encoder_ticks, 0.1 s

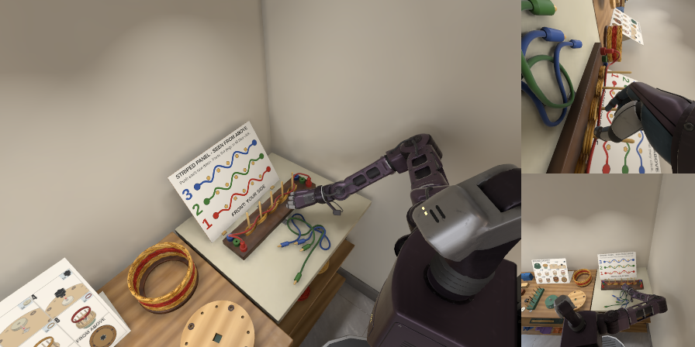R joints 64 80 -105 106 -62 -16 87, 486 -328 80, 69 -25 -68, 48 86 18, 19, tips 13 17 105, 13 61 105, 5 36 62, -8 34 56, -18 33 50. Torso joints 652. Base. Camera 155 301 908, 43 -59 -68, -84 -53 -8
2772,2953,851,3254,1342,1863,3043,19,13,17,105,13,61,105,5,36,62,-8,34,56,-18,33,50,652,0,0,2048

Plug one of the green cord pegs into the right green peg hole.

2884,2956,731,3346,1661,1851,2999,16,13,21,104,13,57,105,5,36,62,-8,34,55,-18,32,50,652,0,0,2048
